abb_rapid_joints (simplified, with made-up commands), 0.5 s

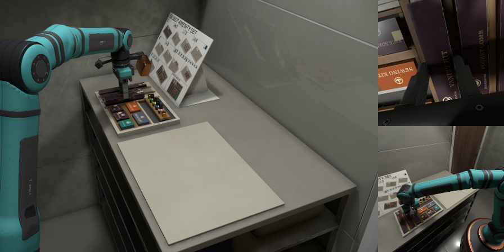R joints -57 17 90 0 73 50, 474 634 54, 0 0 -100, -12 99 0, 35. Camera 311 -718 744, 26 81 -53, 95 -31 1
MoveAbsJ [-56.9,16.9,89.8,0.1,73.2,49.7], v10, fine, tool0;
g_MoveTo 34.9;

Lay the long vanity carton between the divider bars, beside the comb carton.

MoveAbsJ [-56.9,17.1,90.9,0.1,71.9,49.7], v30, fine, tool0;
g_MoveTo 31.3;
